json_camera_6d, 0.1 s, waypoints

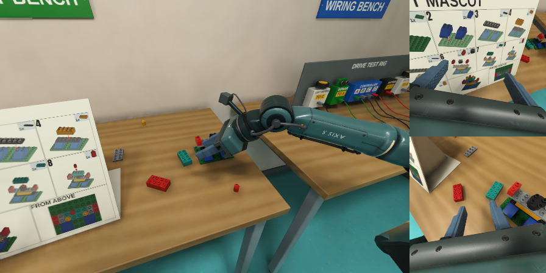R -1 35 474, -71 40 58, 33 -54 78, 44. L -442 94 226, 10 1 99, 99 8 -10, 110. Base. Camera 414, 0 -82 -57
{"right": {"position": [-0.001, 0.035, 0.474], "rotation": [-0.617, -0.744, -0.255, 0.328, -0.538, 0.777], "gripper": 0.044}, "left": {"position": [-0.442, 0.094, 0.226], "rotation": [0.079, -0.997, 0.003, 0.991, 0.078, -0.104], "gripper": 0.110}, "base": [0.000, 0.000, 0.000]}

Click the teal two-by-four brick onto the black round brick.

{"right": {"position": [-0.010, 0.052, 0.461], "rotation": [-0.592, -0.792, -0.149, 0.479, -0.495, 0.724], "gripper": 0.044}, "left": {"position": [-0.443, 0.095, 0.226], "rotation": [0.079, -0.997, 0.003, 0.992, 0.078, -0.104], "gripper": 0.110}, "base": [0.000, 0.000, 0.000]}
